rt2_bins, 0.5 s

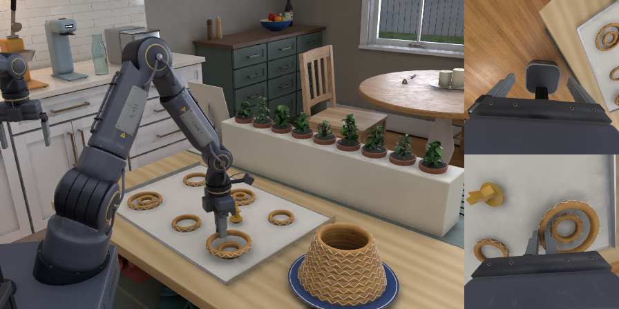R 270 -490 37, 0 0 -100, -94 -34 0, 11. L 443 49 275, 0 0 -100, 0 -100 0, 110. Base. Camera -877 -462 728, 93 -5 -37, -8 -100 -4

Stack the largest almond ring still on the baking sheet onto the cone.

0 102 87 187 128 128 128 254 128 128 128 128 128 128 0 128 128 128
